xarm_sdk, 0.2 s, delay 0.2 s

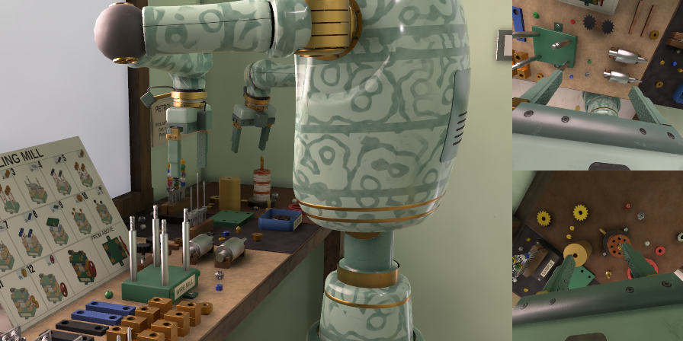R 446 -444 173, 24 -17 -96, -58 -81 -1, 78. L 345 118 220, 1 1 -100, 2 -100 -1, 110. Base. Camera -320 1424 491, 36 -91 -19, -93 -37 1
right.set_servo_cartesian([446.5, -444.1, 173.4, -179.7, -16.9, -35.9])
right.set_gripper_position(604)
left.set_servo_cartesian([345.4, 117.5, 220.5, -179.5, -0.5, 1.0])
left.set_gripper_position(850)
base.move(0.0, 0.0, 0.0)

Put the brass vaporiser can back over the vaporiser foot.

right.set_servo_cartesian([479.6, -395.3, 132.7, -180.2, -0.4, -39.9])
left.set_servo_cartesian([345.7, 117.8, 220.4, -179.5, -0.4, 1.0])
base.move(0.0, 0.1, 0.0)
